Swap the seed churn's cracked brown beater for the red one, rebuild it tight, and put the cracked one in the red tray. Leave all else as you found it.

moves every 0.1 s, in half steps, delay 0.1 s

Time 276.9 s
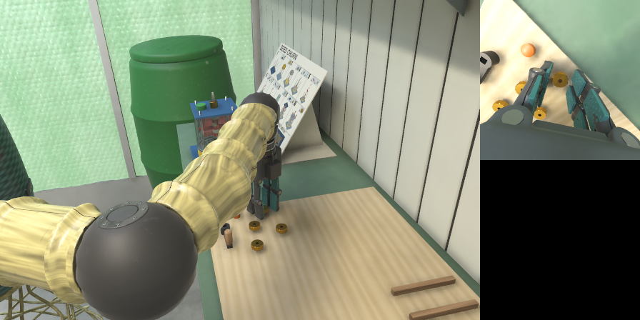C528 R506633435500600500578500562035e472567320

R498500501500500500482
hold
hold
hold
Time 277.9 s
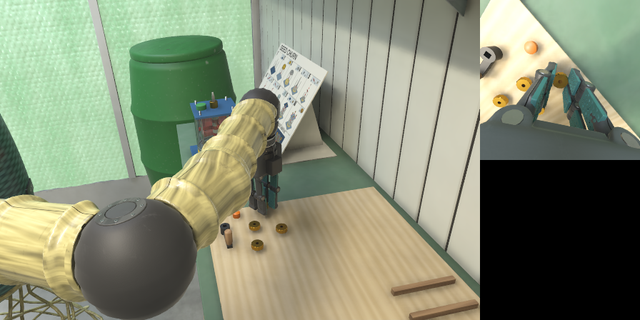C528 R506628436500600500571500571022e471564321

R488408548500440500500e511464541
R483416569500438500500e518464559
R479422583499438498500e520464573
R480424585499438498500e519464578
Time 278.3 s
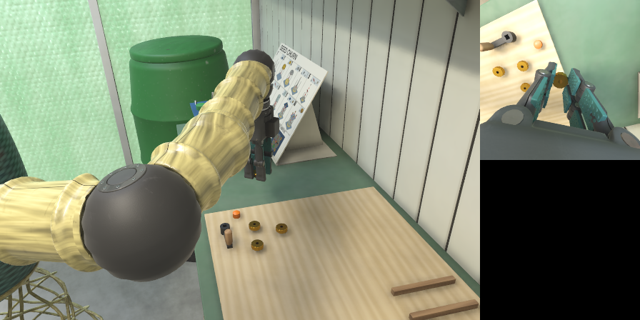C528 R504611445500600500539500592022e474559328

R478424585500436500500e518468578
R480426585500436500500e514468582
R480428585500438500500e511468585
R478428585500438500500e509472585
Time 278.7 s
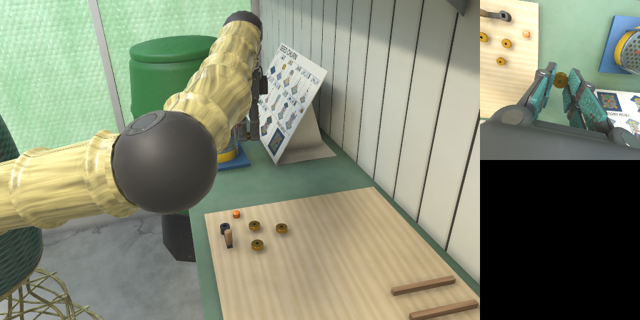C528 R500595463500600500492500600022e477551346

R477438590500438500500e508478588
R476450599502438499500e506482595
R476470605502438499500e504488602
R474488606500440500500e504498600
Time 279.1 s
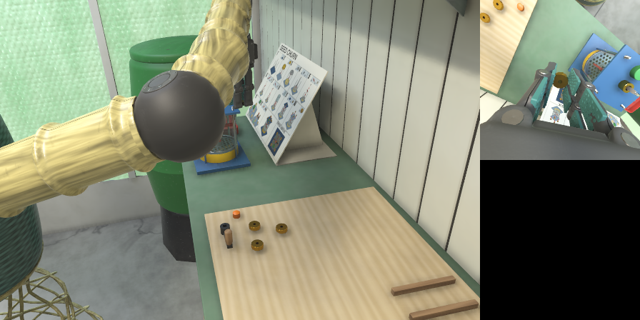C528 R495581483500600500448500586022e479546365

R477508590500446500500e503508585
R483524569501454497500e504518562
R492538539502464499500
R497544516502472499500
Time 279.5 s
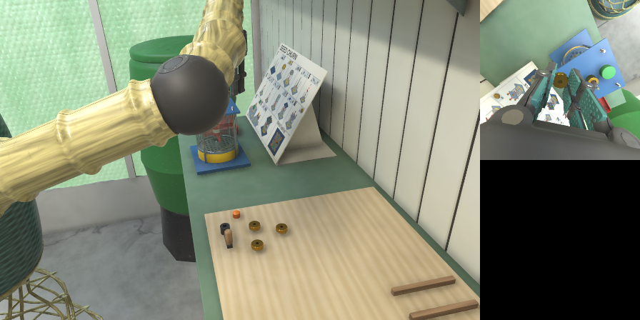C528 R491582502500600499418500558022e480547384

R499536503502480499500
R499520498500488500500
R499506498
hold
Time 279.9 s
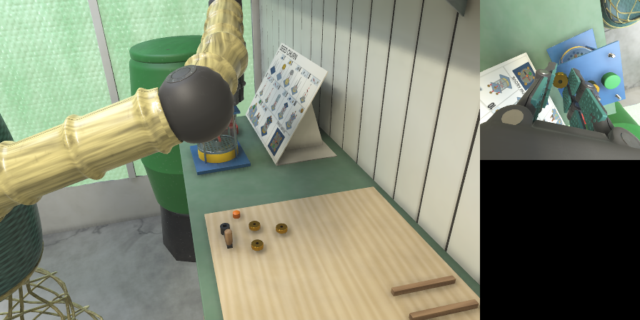C528 R490589504500600500410500544022e481551385

hold
R500500500
hold
R498502501500496500500
R498504501502494499500
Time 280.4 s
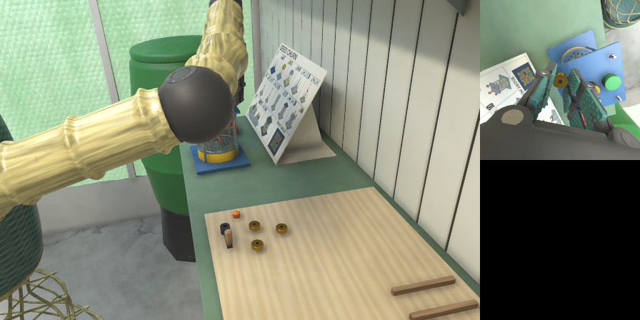C528 R490589504500600500410500544022e481551386

R500506500502494499500
R500508500500498500500e504514499
R498510501e503512503
R499510503
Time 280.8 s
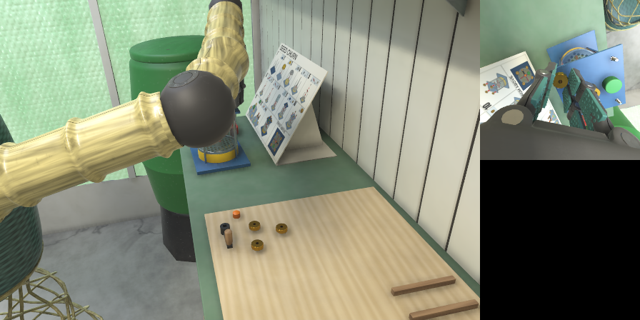C528 R490591504500600500409500541022e482553385

R500500500
hold
hold
hold
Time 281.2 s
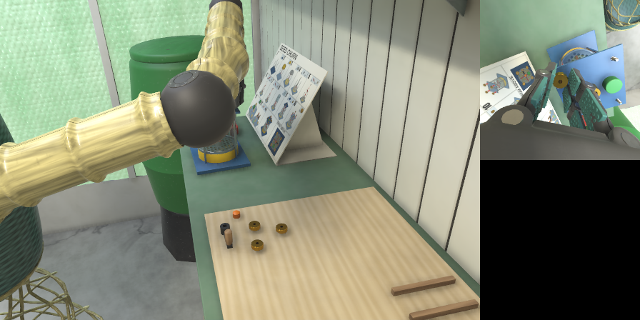C528 R490591504500600500409500541022e482552385

hold
hold
R498498501
R498496501
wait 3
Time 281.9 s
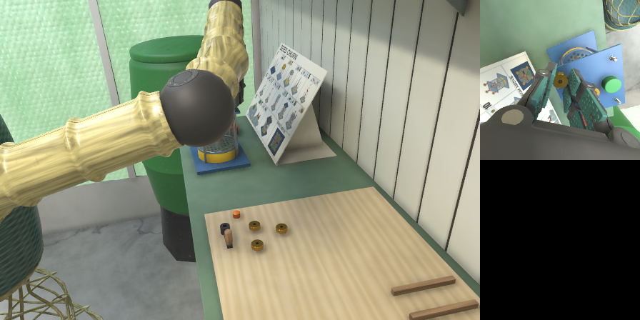C528 R490590504500600500409500541022e482552385

R501502502
R501504502
R500508500
R500508500
R500512500
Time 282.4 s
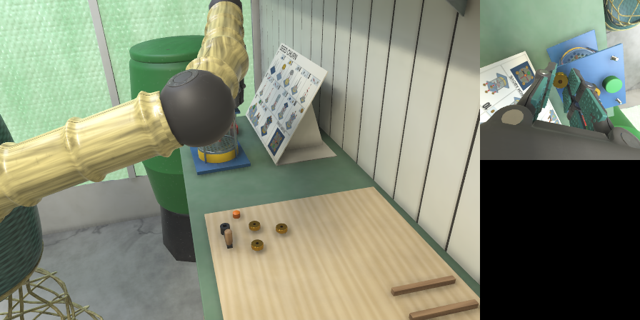C528 R490591504500600501409500541022e482552385

R500500500
hold
hold
hold
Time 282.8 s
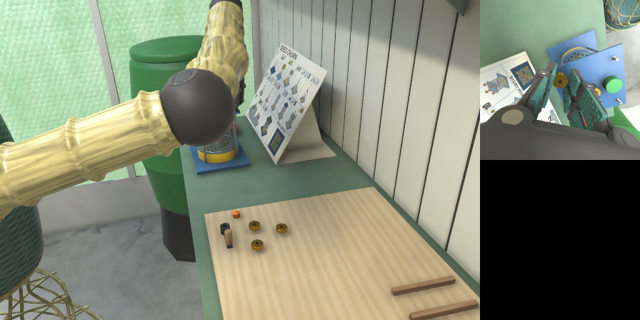C528 R490591504500600500409500541022e482552385

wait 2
R498498501
R498496501
R500496500
R503498501
hold
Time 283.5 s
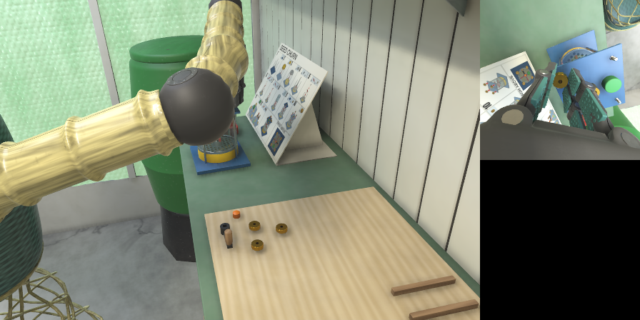C528 R490590504500600500409500541022e481552385

hold
hold
hold
R500502500
R498506501
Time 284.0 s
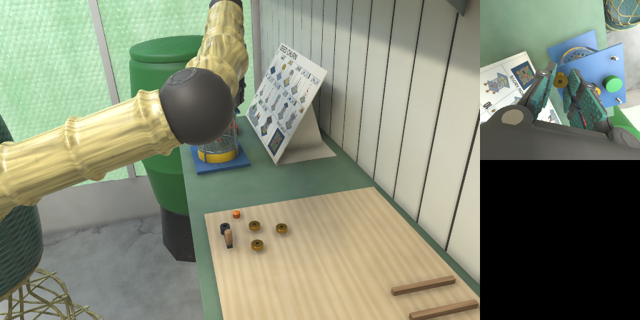C528 R491590504500600500409500541022e481552385

R498508501
R498510501
R498514501
R500500500
hold
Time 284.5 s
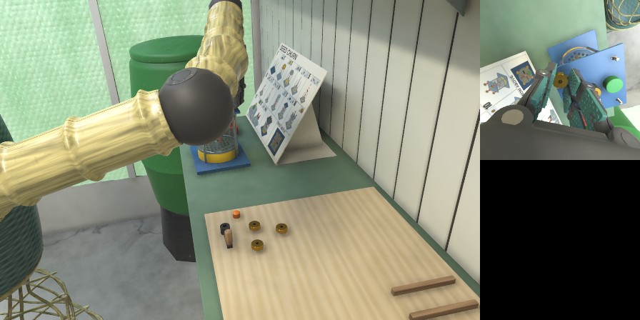C528 R490591504500600501409500541022e481552385

hold
hold
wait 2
R500498500
R498496501
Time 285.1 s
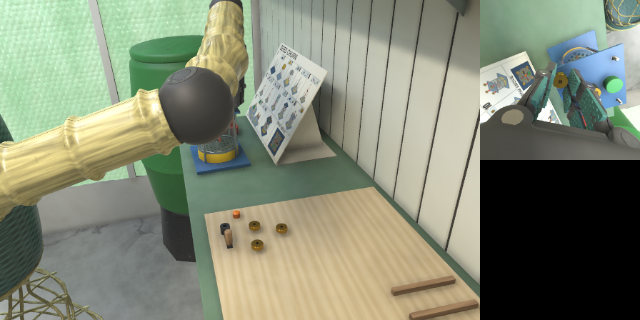C528 R491591504500600500409500541022e481551385

hold
R494498500
hold
hold
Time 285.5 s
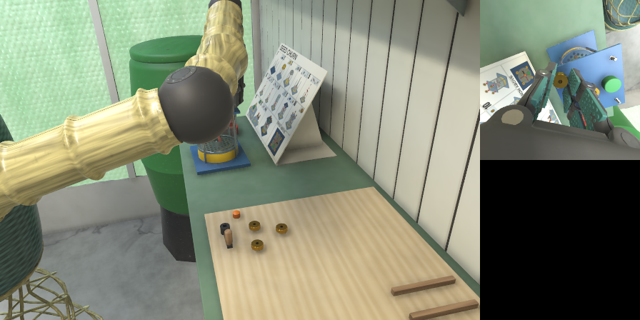C528 R490590504500600500409500541022e481551385

hold
R500502500
R500504500
R500506500
R500508500
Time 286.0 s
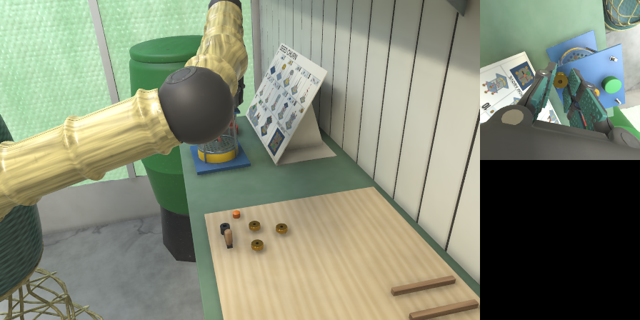C528 R490591504500600500409500541022e481551385

R500512500
R500500500
hold
hold
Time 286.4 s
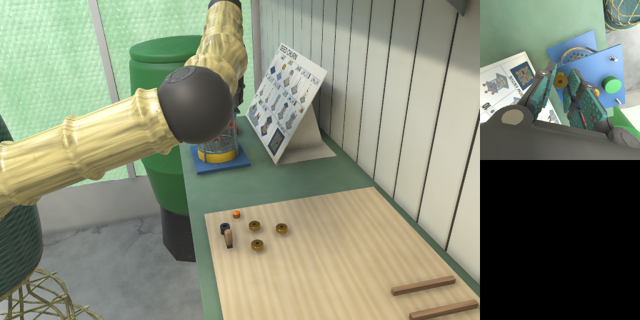C528 R490591504500600500409500541022e481551385

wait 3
R498498501
R498496501
R501496502
R503498503
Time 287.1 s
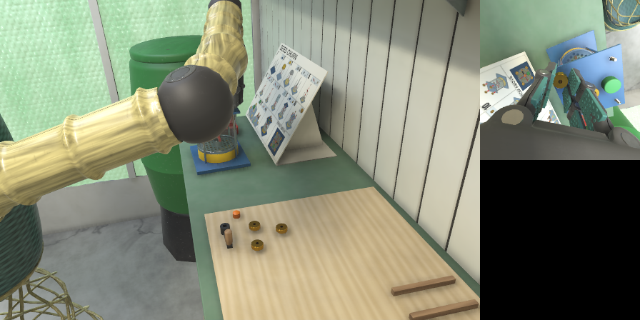C528 R490590504500600500409500541022e481550385

hold
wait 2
R500500500
R500504500
R500508500
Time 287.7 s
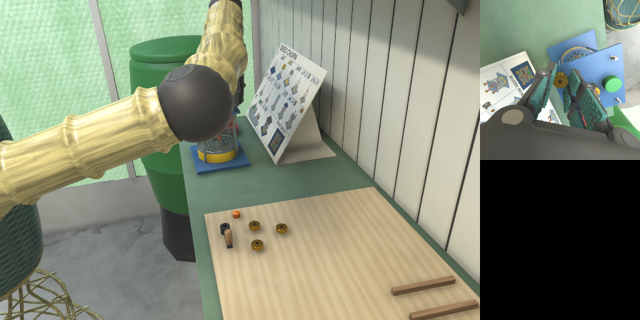C528 R490590504500600500409500541022e481550385

R500508500
R500510500497500499500
R500510500
R500506500
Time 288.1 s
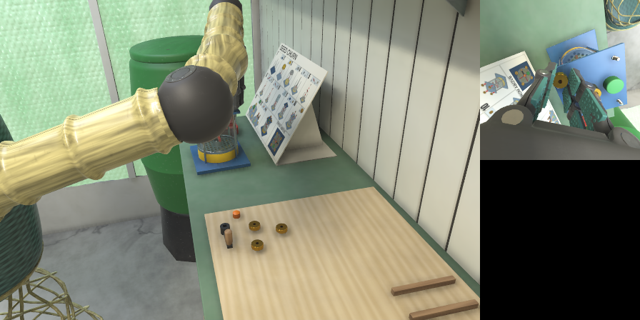C528 R490592505500600499409500541022e481551386

hold
hold
R501502497500546500500e499496496
R501502497500590500500e496486495
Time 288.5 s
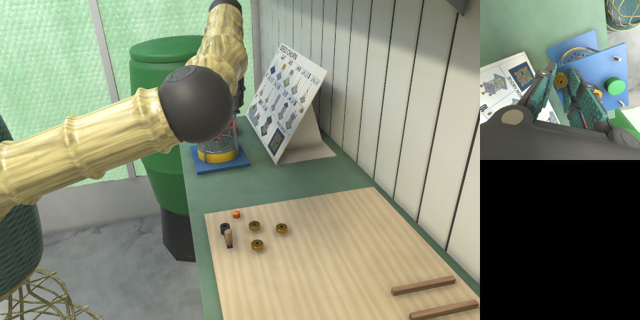C528 R490593505500600499409500541022e481551386

R501502497500606500500e494478496
R499502498500606500500e492476496
R499500498500608500500e492476494
R499500498500608500500
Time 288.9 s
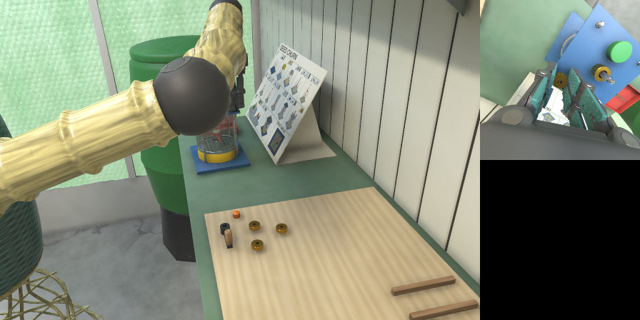C528 R490593504500600500467500594022e480546385

R500500500500608500500e491472499
R500500500500608500500
R500500500500608500500e489472499
R500500500500608500500
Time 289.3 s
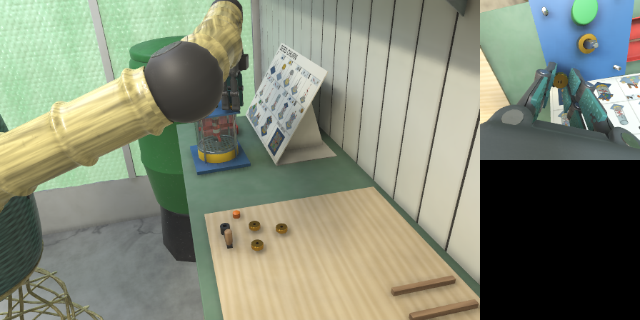C528 R490593504500600500536500593022e478540384

R500500500500608500500e487470500
R500500500500608500500
R500500500500606500500e486468502
R501500502500606500500
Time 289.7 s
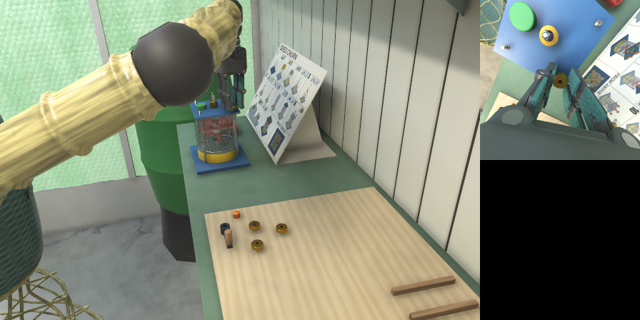C528 R490593504500600500595500530022e474532384

R501500502501606502500e483466506
R501500502501608502500e483468506
R501500502500608500500e481466506
R501500502500606500500
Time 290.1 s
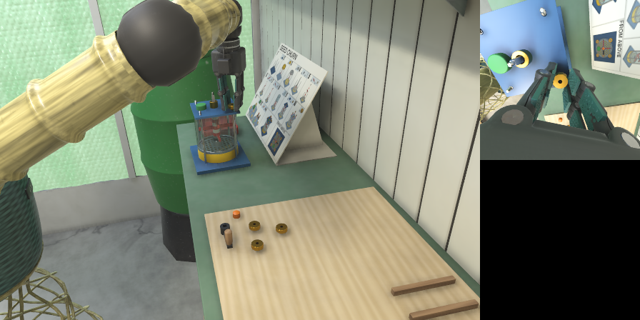C528 R490593504500600501588500452022e470525385

R501500502501606502500e476460510
R501500502501610502500e476460510
R503498501501612502500e473458513
R503498501500612500500e469456514
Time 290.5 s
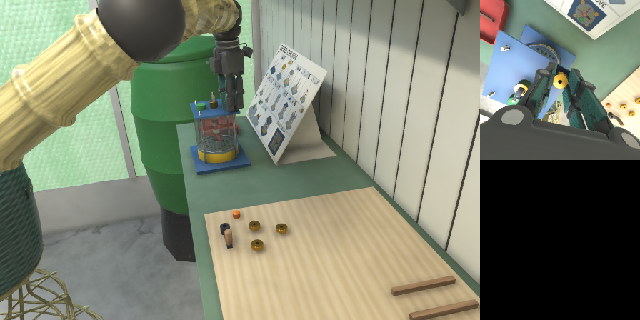C528 R490593504500600501536500407022e466518387

R503498501500612500500
R502498499500612500500e462452519
R502498499500612500500e461454521
R502498499500612500500e458454525
